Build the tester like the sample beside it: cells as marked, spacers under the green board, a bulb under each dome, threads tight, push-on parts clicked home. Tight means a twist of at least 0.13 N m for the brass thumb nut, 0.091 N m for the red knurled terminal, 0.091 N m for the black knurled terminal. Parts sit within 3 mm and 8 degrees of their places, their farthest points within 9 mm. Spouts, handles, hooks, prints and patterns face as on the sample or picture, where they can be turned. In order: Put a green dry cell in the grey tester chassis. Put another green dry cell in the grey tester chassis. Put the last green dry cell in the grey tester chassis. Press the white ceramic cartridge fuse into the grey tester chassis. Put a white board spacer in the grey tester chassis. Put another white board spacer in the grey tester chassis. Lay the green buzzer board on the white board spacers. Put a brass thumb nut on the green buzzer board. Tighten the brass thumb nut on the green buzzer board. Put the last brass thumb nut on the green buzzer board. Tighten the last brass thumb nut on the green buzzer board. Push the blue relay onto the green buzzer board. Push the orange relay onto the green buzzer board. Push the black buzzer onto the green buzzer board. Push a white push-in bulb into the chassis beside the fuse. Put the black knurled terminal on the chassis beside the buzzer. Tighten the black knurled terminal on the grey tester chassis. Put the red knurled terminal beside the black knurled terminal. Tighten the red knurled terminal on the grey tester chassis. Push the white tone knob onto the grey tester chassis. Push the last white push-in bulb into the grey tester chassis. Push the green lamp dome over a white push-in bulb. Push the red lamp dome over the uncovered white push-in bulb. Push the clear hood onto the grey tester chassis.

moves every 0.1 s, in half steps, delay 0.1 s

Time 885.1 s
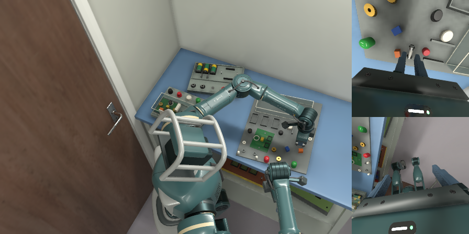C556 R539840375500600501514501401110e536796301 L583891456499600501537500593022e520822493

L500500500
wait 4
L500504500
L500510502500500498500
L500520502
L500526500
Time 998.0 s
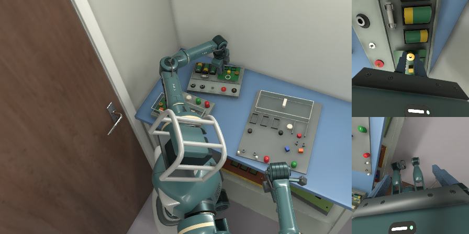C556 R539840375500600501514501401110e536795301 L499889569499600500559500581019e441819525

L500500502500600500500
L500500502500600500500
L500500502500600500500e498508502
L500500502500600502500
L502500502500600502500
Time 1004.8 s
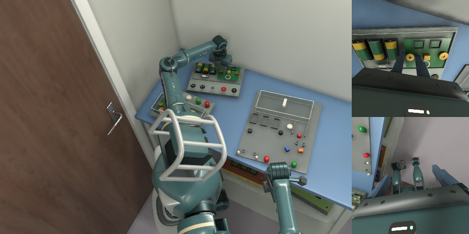C556 R539840375500600501514501401110e536795301 L499889569499600501590502457029e440819525

L500500500500402500500
L500500500500398500500
L500500498500400500500
L500500498500400498500
L500500500500400498500
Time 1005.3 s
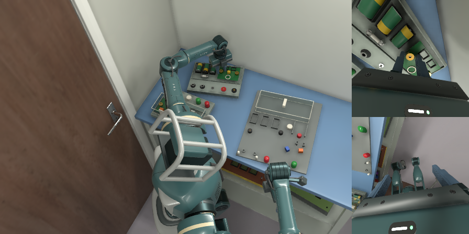C556 R539840375500600501514501401110e536795301 L500889569498600501589501545029e441819525

L498500502500400500500
L500500500500398500500
L500500500500400500500
L500500500500400500500
L500500500500400500500
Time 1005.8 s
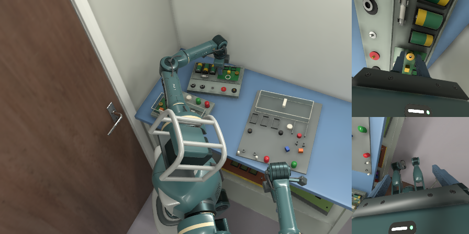C556 R539840375500600501514501401110e536795301 L499889569499600500517500598029e441819525

L502500500500402500500e498506500
L500500500500432500500
L500500500500472500500
hold
hold
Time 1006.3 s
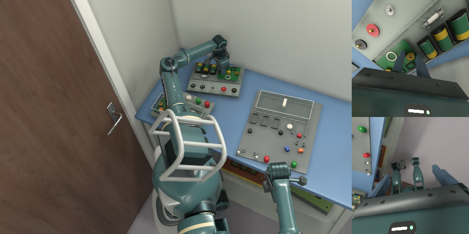C556 R539840375500600501514501401110e536796301 L499889569499600500461500592029e441819525

L500500500500500500485
hold
hold
hold
L500500500500504500500
L500500500500534500500
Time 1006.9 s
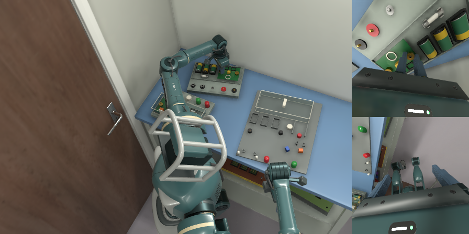C556 R539840375500600501514501401110e536796301 L499889569499600500461500592018e441819525

L500500500500572500500
L500500500500594500500
L500500500500600500500
L500500500500600500500
L500500500500600500500
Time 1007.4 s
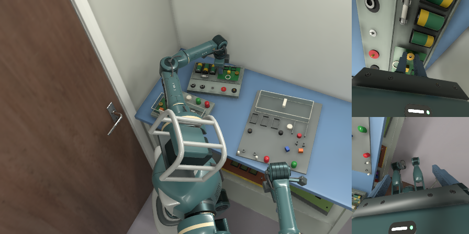C556 R539840375500600501514501401110e536796301 L499889569499600500531500595018e441819525

L500500500500600500500
L500500500500600500500
L500500502500600500500
L500500502500600500500
L500500502500600500500
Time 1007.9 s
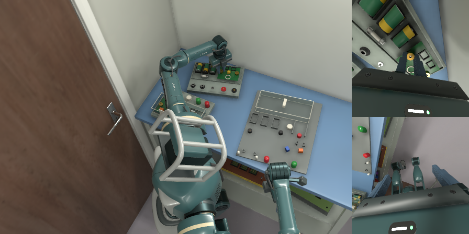C556 R539840375500600501514501401110e536796301 L499889569499600500595501533018e441819525

L500500502500600500500
L502500502500600500500
L502500502500598500500e496506500
L502500502500568500500
hold
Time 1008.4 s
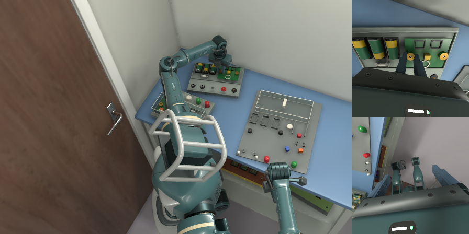C556 R539840375500600501514501401110e536795301 L499889569499600501584501446018e440819525

hold
hold
L500500500500500500500
hold
hold
hold
L500500500500500500511
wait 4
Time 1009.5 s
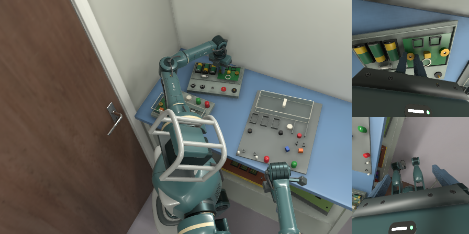C556 R539840375500600501514501401110e536795301 L499889569499600501581501441018e440819525

hold
L500500500500490500500
L502500500500454500500
L502500502500418500500
L502500502500404500500
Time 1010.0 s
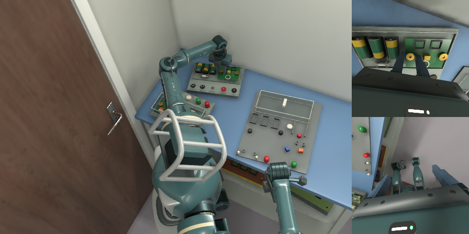C556 R539840375500600501514501401110e536795301 L499889569499600501592501461029e440819525

L500500500500400500500
L500500498500400500500
L500500500502400500500
L500500500502400500500
L500500500500400500500
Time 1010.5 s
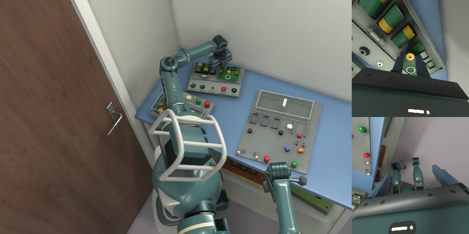C556 R539840375500600501514501401110e536795301 L499889569498600501587501550029e441819525

L500500500500400498500
L500500500500400500500
L500500500500400500500
L500500500500400500500
L500500500500400500500
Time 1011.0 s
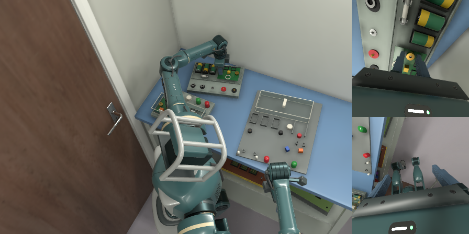C556 R539840375500600501514501401110e536795301 L499889569498600500512500599029e441819525

L500500500500408500500
L500500500500444500500
hold
hold
L500500500500500500485
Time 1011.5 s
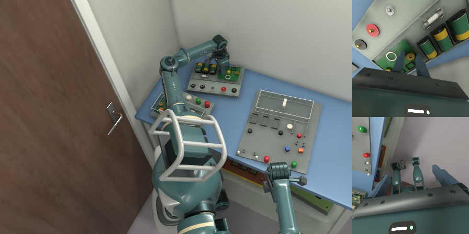C556 R539840375500600501514501401110e536795301 L499889569499600499460500592029e441818525

hold
hold
hold
hold
L500500500500526500500e496506500
L500500500500566500500
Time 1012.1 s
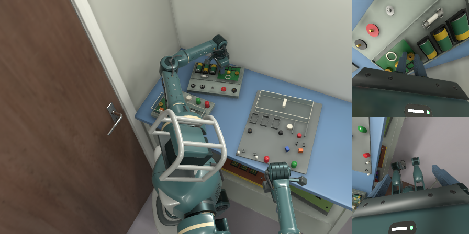C556 R539840375500600501514501401110e536795301 L499889569499600500460500592019e441818525

L500500500500592500500
L500500500500600500500
L500500500500600500500
L500500500500600500500
L500500500500600500500
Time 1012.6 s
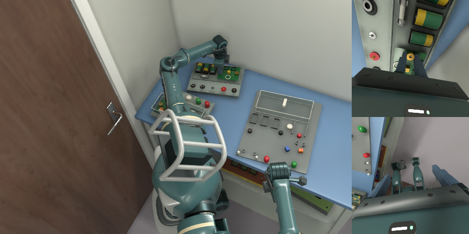C556 R539840375500600501514501401110e536795301 L499889569498600500536500593019e441819525

L500500500500600500500
L500500500500600500500
L500500500500600500500
L500500500500600500500
L502500500500600500500
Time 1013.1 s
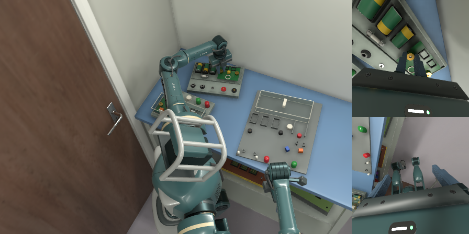C556 R539840375500600501514501401110e536795301 L499889569499600501596501527019e440818525

L502500500500600500500
L502500500500600500500
L502498500500576500500
L502498500500534500500
L502498500500508500500
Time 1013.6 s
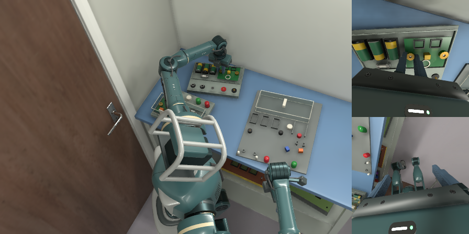C556 R539840375500600501514501401110e536795301 L499889569499600501583501445019e440818525

hold
L502498500500500500510
hold
L500500500
hold
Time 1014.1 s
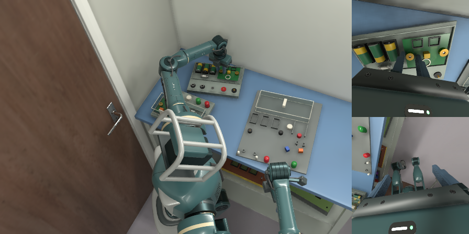C556 R539840375500600501514501401110e536795301 L500889569500600501581501441029e440818525

hold
L500500500500474502500e498508500
L500500500500434500500
L500500500500408500500
L500500500500400500500
L500500500500400500500
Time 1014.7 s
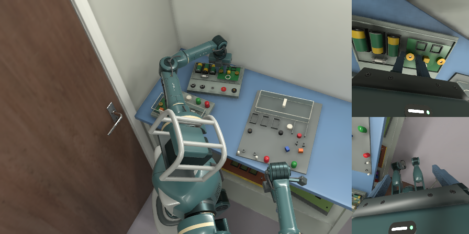C556 R539840375500600501514501401110e536795301 L499889569499600501598501478029e440819525

L500500500500400500500
L500500500500400500500
L500500500500400500500
L500500500500400500500
L500500500500400500500
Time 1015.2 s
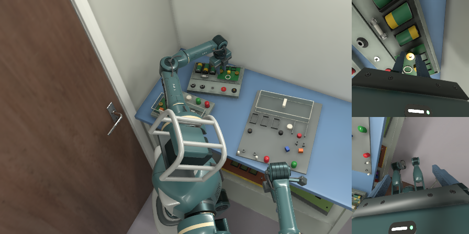C556 R539840375500600501514501401110e536795301 L499889569498600500576501565029e441819525

L500500500500400500500
L500500500500400500500
L500500500502402500500
L500500500502402500500e496502500
L500500500500424500500
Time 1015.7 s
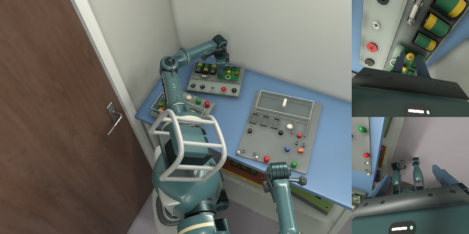C556 R539840375500600501514501401110e536795301 L499889569498600500494500600029e441818525

L502500500500464500500
L500500500500492500500
hold
L500500500500500500485
hold
